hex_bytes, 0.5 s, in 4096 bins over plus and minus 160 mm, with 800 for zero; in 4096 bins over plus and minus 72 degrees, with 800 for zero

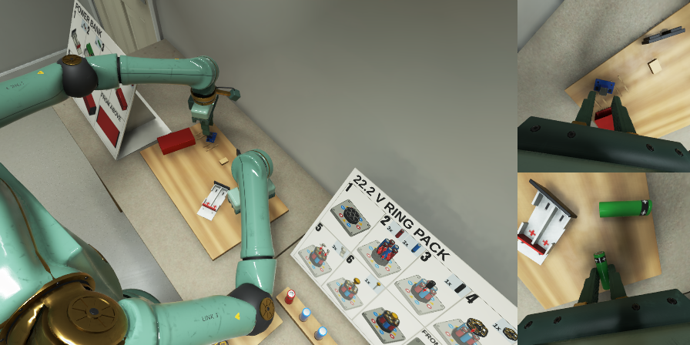R 8 847 449, 0 100 1, 88 -1 48, 17. L -127 813 720, -1 100 1, -19 1 -98, 29. Base. Camera 878, 3 83 56, 100 -3 0

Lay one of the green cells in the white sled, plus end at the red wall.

8028066AE804800801EF6800800800800800800BCA800800800
